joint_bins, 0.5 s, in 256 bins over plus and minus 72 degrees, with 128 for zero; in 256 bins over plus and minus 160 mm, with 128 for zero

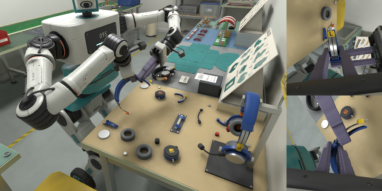R joints 73 42 -59 125 -73 78 -142, 311 -16 179, -17 59 -79, 63 -55 -55, 15. L joints 100 49 -104 115 -34 46 43, 346 -6 181, -24 -81 -54, 19 -58 79, 27. Torso joints 284. Base. Camera 746 -636 592, -43 71 -56, 86 52 -1

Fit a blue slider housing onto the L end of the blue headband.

128 128 128 128 128 128 128 0 129 130 128 130 128 129 129 0 128 128 128 128
